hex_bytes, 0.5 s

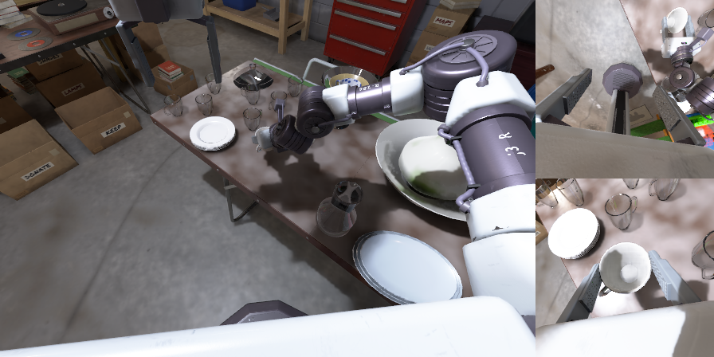R -4 507 532, -28 67 69, 93 0 38, 75. L -143 207 364, 0 100 0, 100 0 10, 104. Camera 1343, 0 81 58, 100 0 0

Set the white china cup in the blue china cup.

B73C2A56F5027EDB37777800800800800800800000
